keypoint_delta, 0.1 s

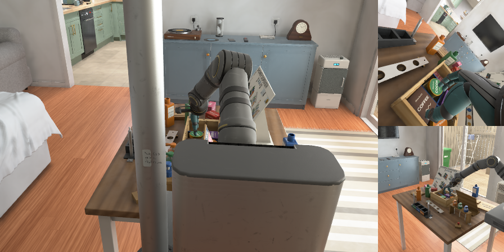R 31 573 1129, 1 100 1, 1 -1 100, 53, tips 12 4 104, 18 70 105, 3 70 105. Base. Camera 692, 1 44 90, 100 -1 0

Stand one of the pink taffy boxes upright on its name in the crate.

R500492500500500504500501495t500499500i500500500m500500500 B500500500
